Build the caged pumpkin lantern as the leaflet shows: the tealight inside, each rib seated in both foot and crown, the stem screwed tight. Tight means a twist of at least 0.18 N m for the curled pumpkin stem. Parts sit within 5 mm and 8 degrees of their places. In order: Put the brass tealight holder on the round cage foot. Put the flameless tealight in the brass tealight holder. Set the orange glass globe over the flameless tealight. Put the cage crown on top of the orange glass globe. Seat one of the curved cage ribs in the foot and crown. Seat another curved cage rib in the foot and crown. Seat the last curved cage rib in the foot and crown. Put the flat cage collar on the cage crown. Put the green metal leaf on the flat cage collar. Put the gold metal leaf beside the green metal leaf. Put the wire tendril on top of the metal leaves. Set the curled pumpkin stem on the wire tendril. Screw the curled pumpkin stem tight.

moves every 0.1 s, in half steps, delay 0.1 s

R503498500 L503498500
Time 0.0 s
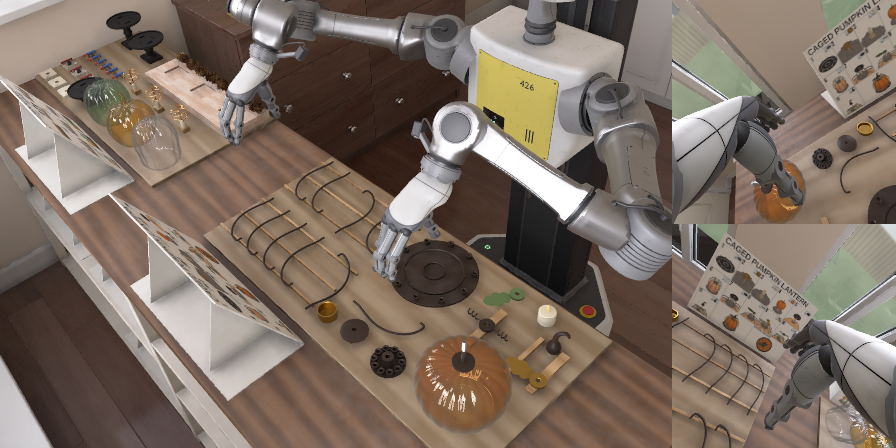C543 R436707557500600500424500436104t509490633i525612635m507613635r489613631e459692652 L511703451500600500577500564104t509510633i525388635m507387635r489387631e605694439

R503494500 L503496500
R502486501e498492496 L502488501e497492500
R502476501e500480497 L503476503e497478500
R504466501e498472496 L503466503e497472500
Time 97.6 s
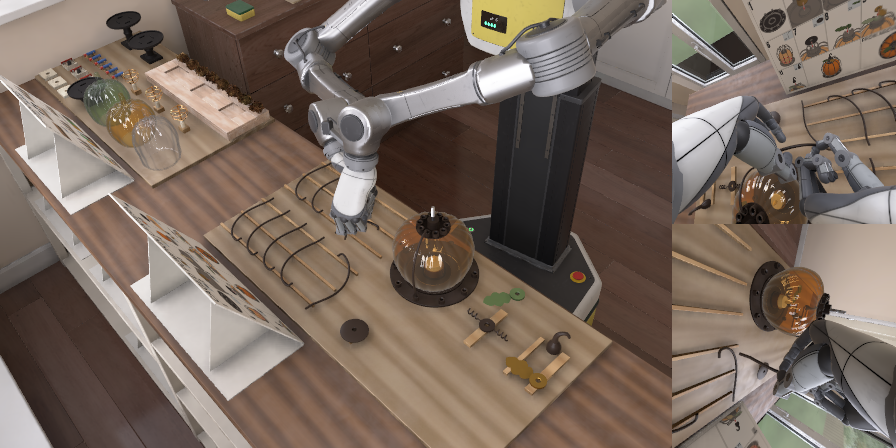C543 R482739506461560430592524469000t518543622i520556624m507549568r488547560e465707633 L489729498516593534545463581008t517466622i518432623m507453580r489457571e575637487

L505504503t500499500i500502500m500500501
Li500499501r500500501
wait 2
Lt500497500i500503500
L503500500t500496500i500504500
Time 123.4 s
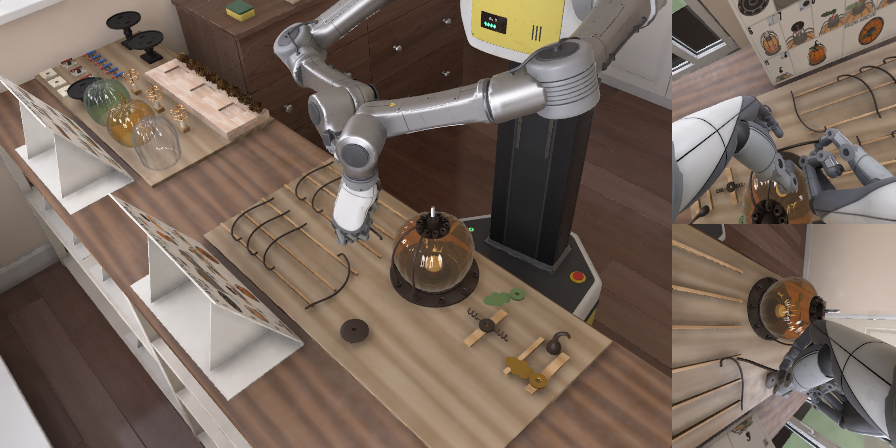C543 R485735507462575446592529475000t518543622i519558624m507548569r489546562e461697622 L491726494527582551551443564025t515479622i517421624m506453580r489457571e579646484

Rt498505498 L494472484
Rt498505498 L498482491
Rt498505498 L502492499
Rt498505498 L503496500
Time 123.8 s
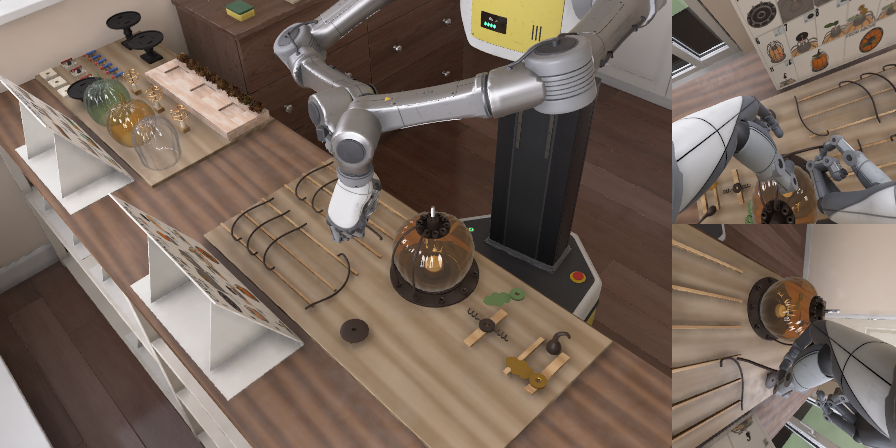C543 R485735507462575446592529475000t518543622i519558624m507548569r489546562e461697622 L489722491527582551551443564025t515479622i517421624m506453580r489457571e578644485

Rt498505498
Rt498505498
Rt498505498
Rt498505498 Lt500498500i500503500
R503498500502498496500t498505498 L505502503498500501500t501494500i501506500
R501496502502496493500t498505498 L507504505498500504500t501491500i501509500
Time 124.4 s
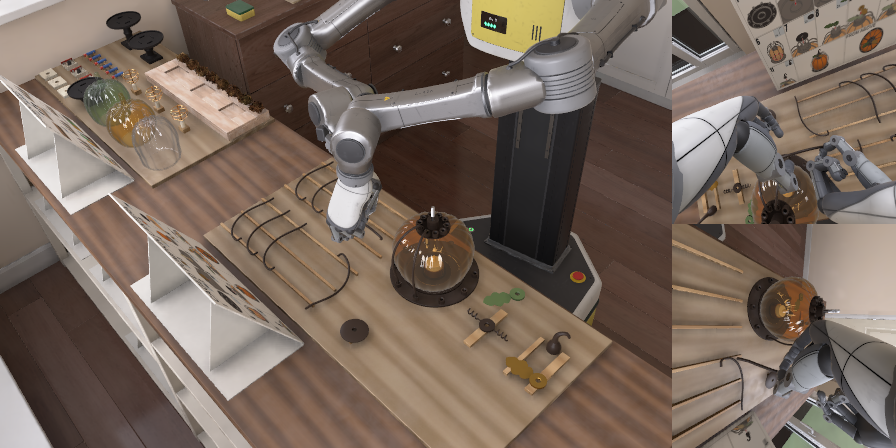C543 R485735507462575446592529475000t518543622i519558624m507548569r489546562e461697622 L489721491527582551551443564025t515478622i517421624m506453580r489457571e578644485

R501494502502494487500t498505498 L508508506497500505500t502489500i501506500
R501496502503492485500t498505498 L508510509497502505500t501495500i501506500
R498496501503494485500t498505498 L509512511500502506500t501495500i501505500
R500496500502494487500t498505499 L510514512500500506500t500498499i500504498
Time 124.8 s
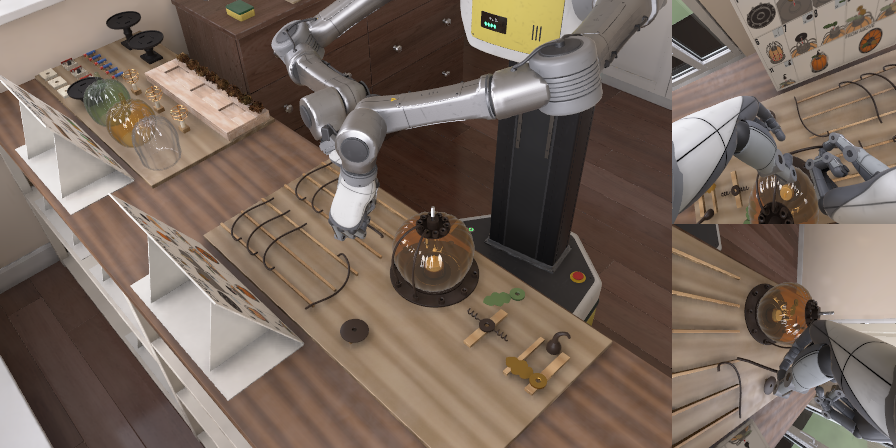C543 R485735507470579446595522479000t518543622i519558624m507548569r489546562e459695622 L490723493525584549553446565010t517468622i518429624m506454580r489457571e580644483

R503498500502496493500t498505499 L512518514t501494498i501507497m501499498r500500498e502504499
Rt498505498 L510518515t500499500i500501500m500499500r501500500e498508501
Rt498505498 L508514512t500496499i500504499m500500499r500500499e498514501
Rt498505498 L506510508t500501501i499498501m500500502r500500501e498512501
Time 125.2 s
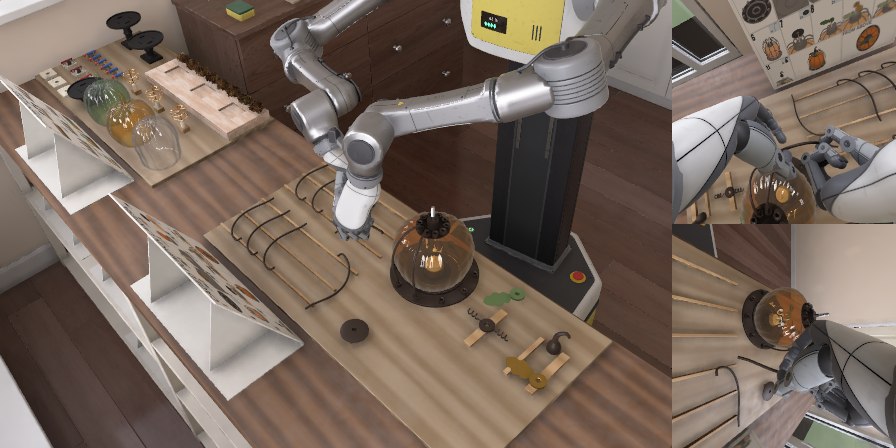C543 R485735507477581446597516482000t518543623i519558624m507548569r489546562e459694622 L492727495523584549555448565003t517464621i519435622m507453579r489456570e581645482

Rt498505498 Lm500500501e497506503
Rt498505498
Rt498505498
Rt498505498
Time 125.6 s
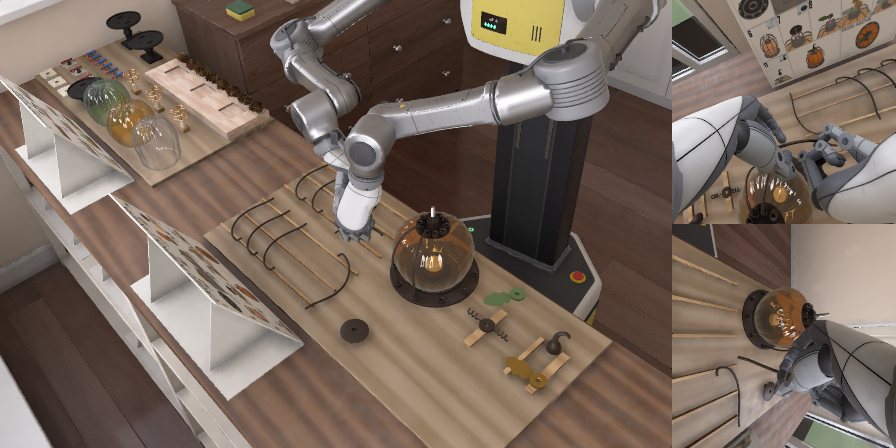C543 R485735507477581446597516482000t518543623i519558624m507548569r489546562e459694622 L492729496523584549555448565005t517464622i518433623m507453580r489456571e581645482

Rt498505498 Lt500499500i500501500
Rt498505498i501494497 L503498500t501495500i501504500
Rt498505498 L500498500
Rt498505498 Lt501495500i501504500
Rt498505498 Lt501495500i500504500
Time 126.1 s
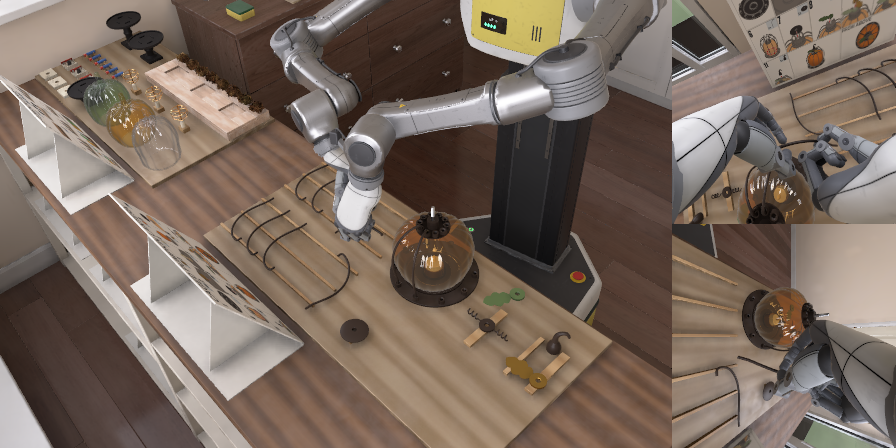C543 R485735507477581446597516482000t518543623i519558624m507548569r489546562e459694622 L492729496523584549555448565000t518461622i519436623m507453580r489456571e581645482

Rt498505498 Li500504500
Rt498505498 Lt501495500i500505500
Rt498505498 Lt500498499i500502499
Rt498505498 Lt501495498i501505497m500500498r500500498
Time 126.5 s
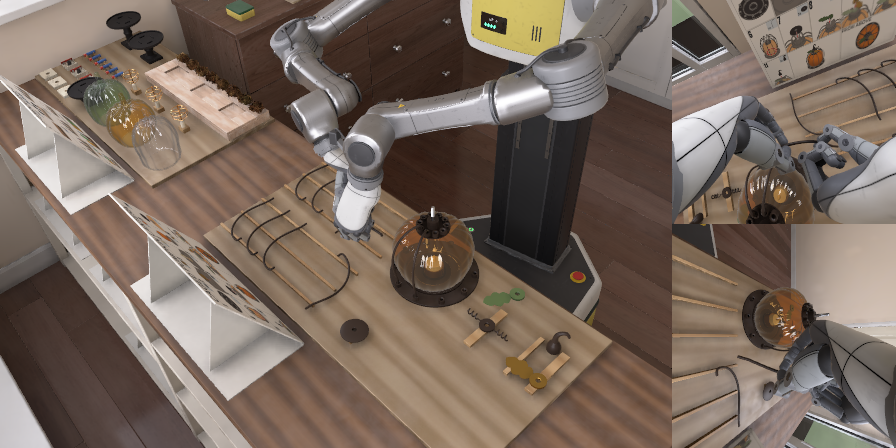C543 R485735507477581446597516482000t518543623i519558624m507548569r489546562e459694622 L492729496523584549555448565000t518457623i519439624m507453580r489456571e581645482

Rt498505498 Lt501491495i502509494m500500496r500500497
Rt498505498 Lt501490496i502510495r500500497
Rt498505498 Lt501490496m500500497r500500497
Rt498505498 Lt500490497m500500497r500500497
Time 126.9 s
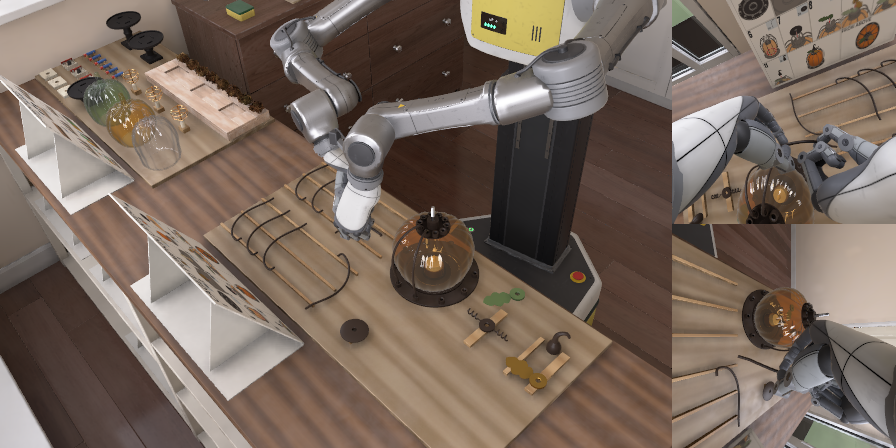C543 R485735507477581446597516482000t518543623i519558624m507548569r489546562e459694622 L492729496523584549555448565000t519456622i520440623m507453576r489456568e581646482

Rt498505498 Lt500491496m500500497r500500497
Rt498505498 Lt500491496i501510495m500500497r500500497
Rt498505498 Lt500491496m500500497r500499497
Rt498505498 Lm500500497r500502500
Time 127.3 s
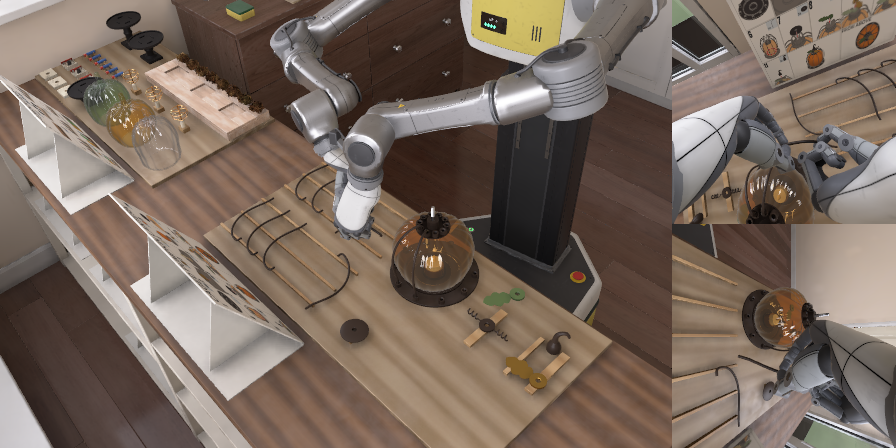C543 R485735507477581446597516482000t518543623i519558624m507548569r489546562e459694622 L492729496523584549555448565000t519456622i519440623m507453573r489456565e581646482

Rt498505498
Rt498505498 Lr500502501
Rt498505498 Lr500502501
Rt498505498
Rt498505498
Rt498505498
Rt498505498
Rt498505498
Rt498505498
Rt498505498
Rt498505498
Rt498505498
Rt499504499i501496498
Rt499501499i500499499
R503498500498502501500t500499500i500501500
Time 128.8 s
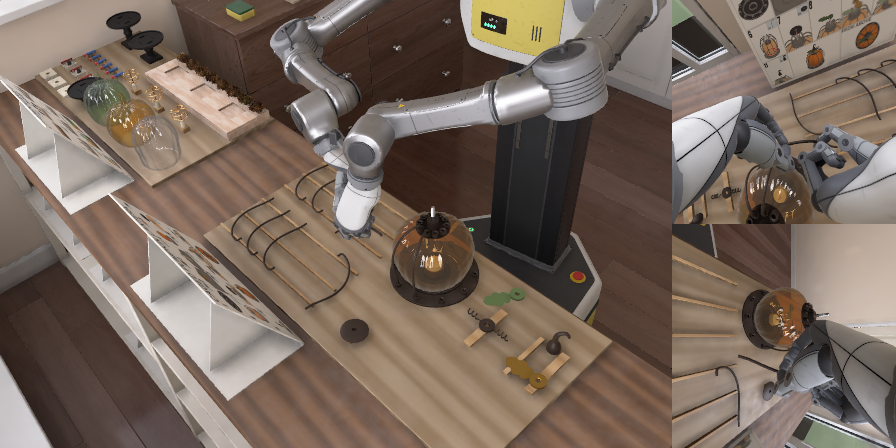C543 R485735507477581446597516482000t518544623i519558624m507548569r489546562e459694622 L492729496523584549555448565000t519456622i519440623m507453570r489460566e581646482

hold
R504498502500500500500t500499500i500501500
Rt499496500i499504500m500498504r500499504
R503496503t499494500i499506500r500498505
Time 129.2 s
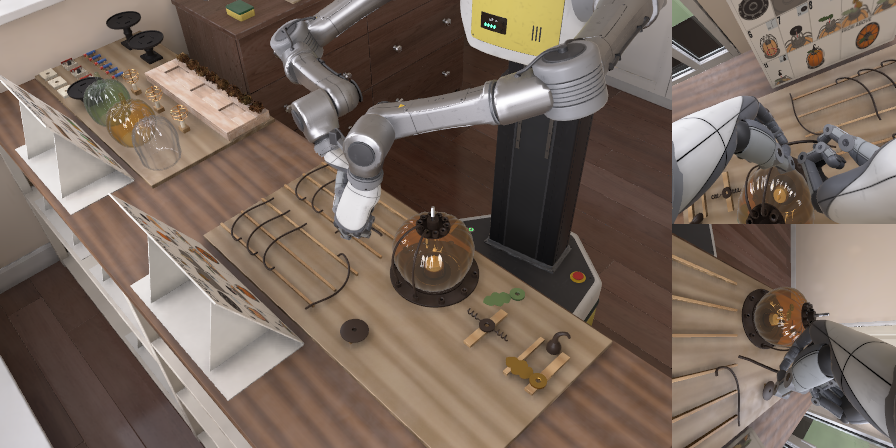C543 R485735507476581446597516481000t518542623i519559624m507548570r489546562e459695622 L492729496523584549555448565000t519456622i519440623m507453570r489460566e581646482

R505484509t499491500i499508500m500498505r500499506
R508472519t499494500m500499504r500499505
R503466529506504498500m500500502r500499504 L504496502
R492472533512510495500m500500502
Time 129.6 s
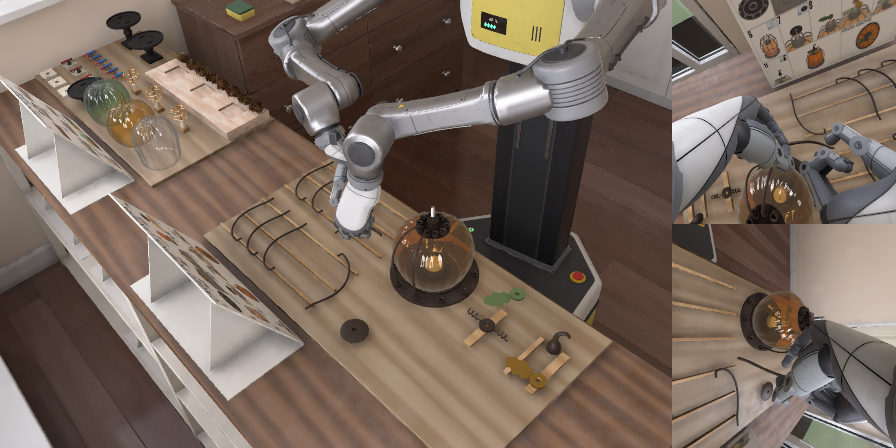C543 R486731510476581446597516481006t517534622i518567624m507545576r489544569e458693623 L492729496523584549555447565000t519456622i519440623m507453570r489460566e581646482

R468492530521518490500m500500502
R442514528528528487500r500500501
R430528525533534483500m500500502
R423534523533536480500m500501502
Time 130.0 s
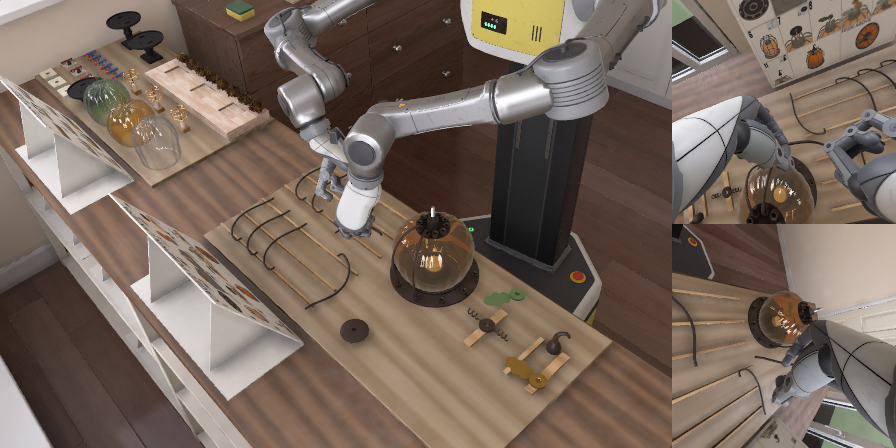C543 R476732517476591465594513468006t517534623i518568624m507545578r489543571e456689626 L492729496523584549555448565000t519456622i519440623m507453570r489460566e581645482

R422538522532536479500
R421540525530536477500
R421540525529534475500m499501501
R418540524528534474500
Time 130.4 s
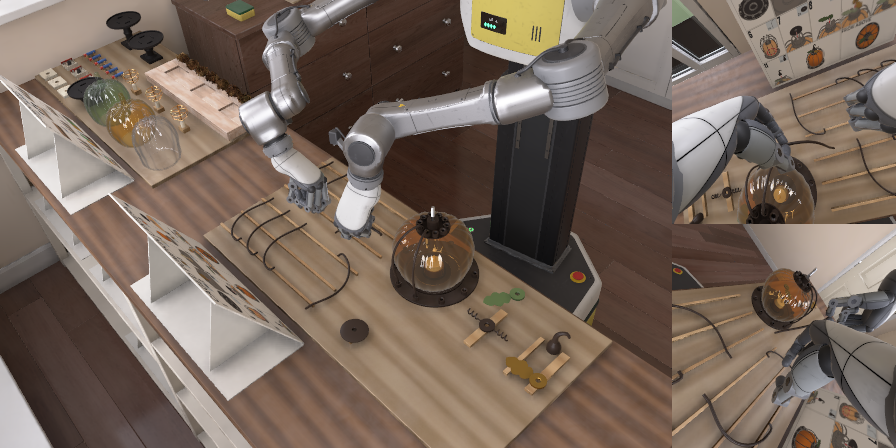C543 R459742523487599493584507446007t517534623i518568624m507546579r489543571e455687624 L492729496523584549555448565000t519456622i519440623m507453570r489460566e581645482

R421544525525536471500
R424550525522534471500
R440560525518528475500
R458568525513524481500
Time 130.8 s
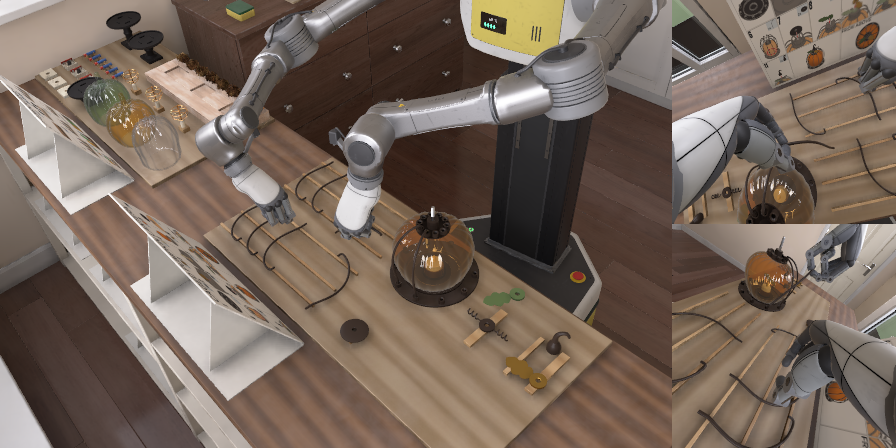C543 R442752529511599512568501427007t517534623i518568624m506547580r489543571e457688616 L492729496523584549555448565000t519456622i519440623m507453570r489460566e581645482

R481560521508514491500
R498542513
R505520506501502502500
hold
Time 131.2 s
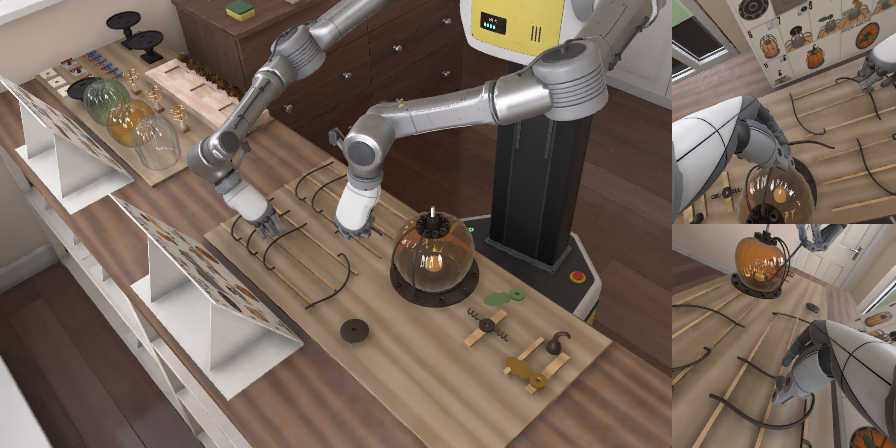C543 R438764532520597515562500421007t517534623i518568624m506547580r489543571e461692609 L492729496523584549555448565000t519456622i519440623m507453570r489460566e581645482

R504498502500500503500
hold
hold
hold
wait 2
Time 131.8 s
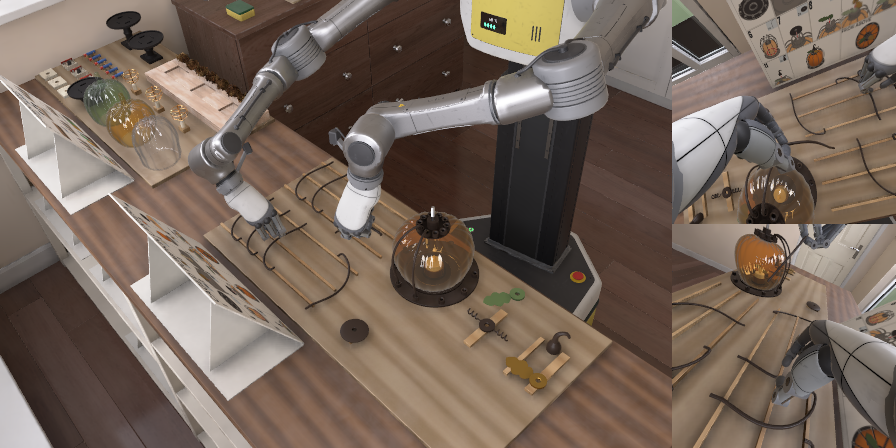C543 R438765533519597515561500421007t517534623i518568624m506547580r489543571e461692610 L492729496523584549555448565000t519456622i519440623m507453570r489460566e581645482

R506494500
hold
hold
hold
R504504502
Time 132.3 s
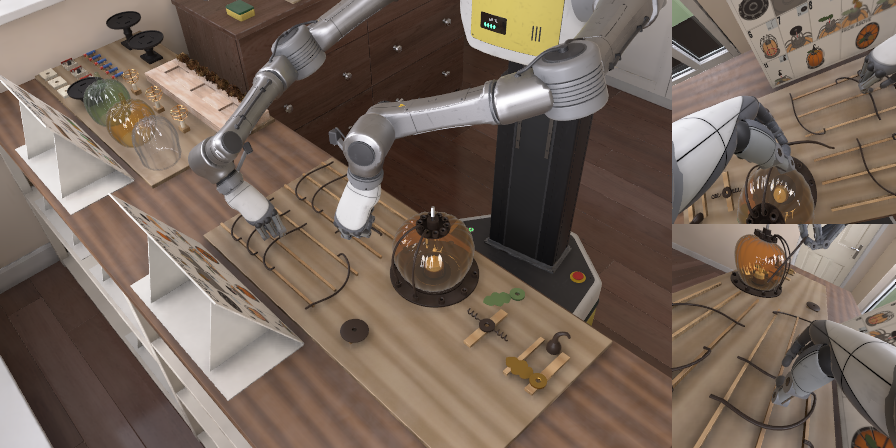C543 R439764532519597515561500421007t517534623i518568624m506547580r489543571e461692610 L492729496523584549555448565000t519456622i519440623m507453570r489460566e581645482

R507512502
R510520505
R511528507
R510524505
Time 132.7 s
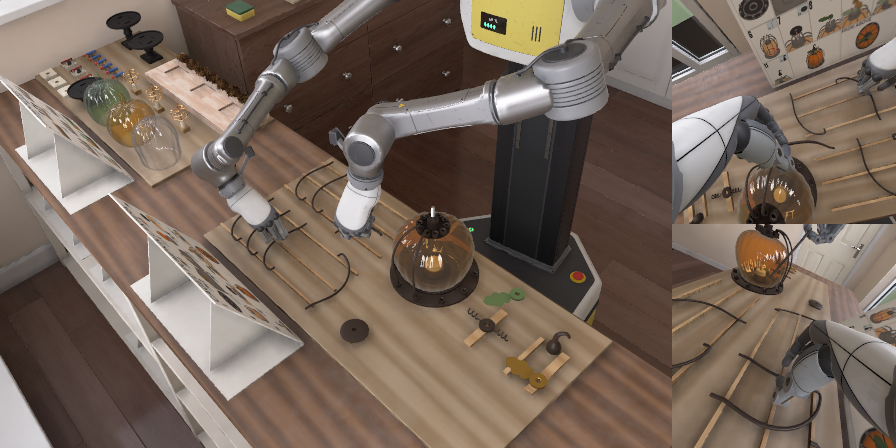C543 R439768533519597516561500421007t517534623i518568624m506547580r489543571e462694609 L492729496523584549555448565000t519456622i519440623m507453570r489460566e581645482

R508516504
R507508502
hold
hold
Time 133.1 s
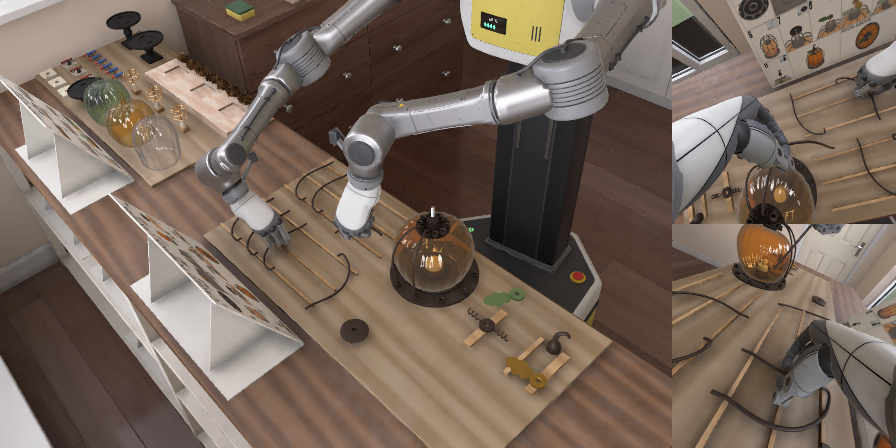C543 R440772533519597515562500421007t517534623i518568624m506547580r489543571e463696608 L492729496523584549555448565000t519456622i519440623m507453570r489460566e581645482

hold
L500510494497500500500
L498520491492496499500
L503520500481490496500
L509510514469484492500
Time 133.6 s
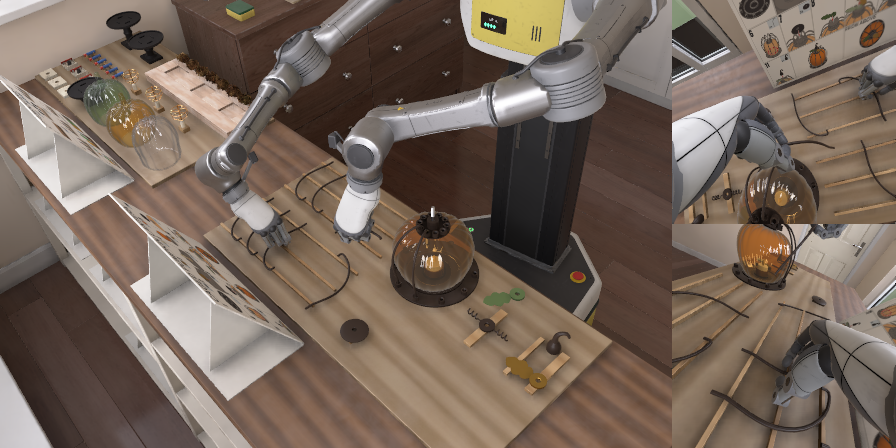C543 R440772533519597515562500421007t517534623i518568624m506547580r489543571e463696609 L491731495523585547553449567000t519456622i519440623m507453570r489460566e580646483

L515500530458480488500
L518494540452476483500
L519492544449474480500
L516492544449474477500e418482583
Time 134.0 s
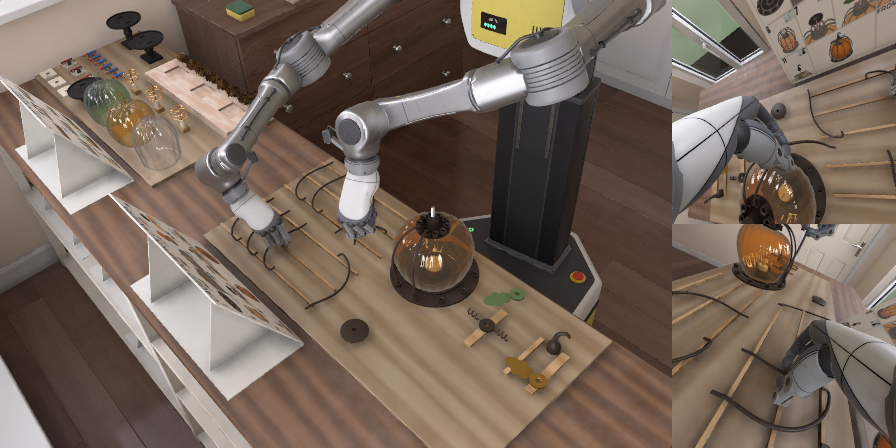C543 R440772533519597515562500421007t517534623i518568624m506547580r489543571e463696609 L493733499526593525538467586000t519456622i519440623m507453570r489460566e572641489

L519498539454476476500e420498586
L523504533462478477500e435510578
L527512519475486482500e460522549
L526514506485494489500e479518525
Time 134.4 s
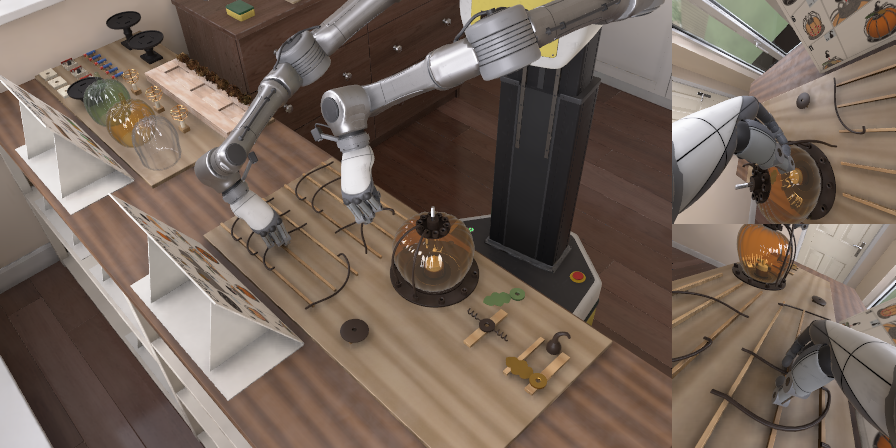C543 R440772533519597515562500421007t517534623i518568624m506547580r489543571e463695608 L498733506539592500518493598000t519456622i519440623m507453570r489460566e557639505

L518510500e492514509
Le497512503
L504498502
hold
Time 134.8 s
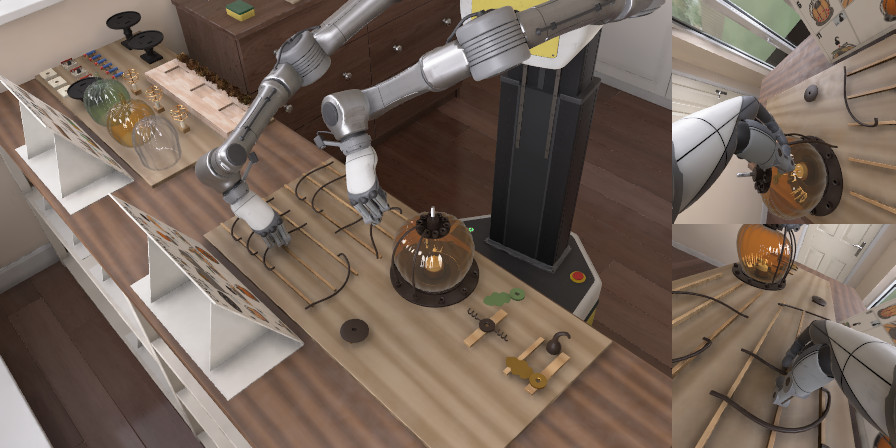C543 R440772533519597516562500421007t517534623i518568624m506547580r489543571e464695608 L501735507543590495515498599000t519456622i519440623m507453570r489460566e555641508

L504500502
L512500498
L520502496
L530504493500500503500
